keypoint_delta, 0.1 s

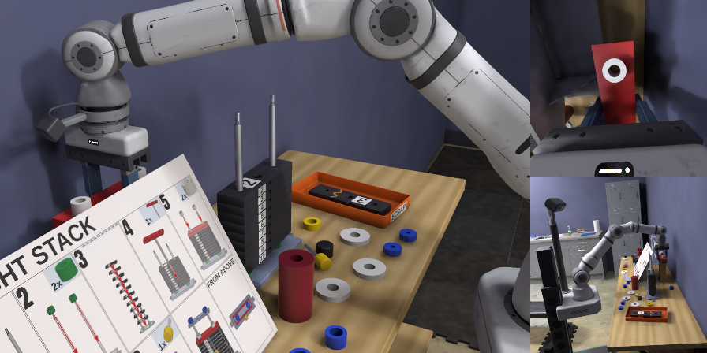R -219 364 755, 0 100 1, -89 -1 45, 53. Camera 1378, 0 39 92, 100 0 0

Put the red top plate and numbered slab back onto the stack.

R500499500463500518537501481
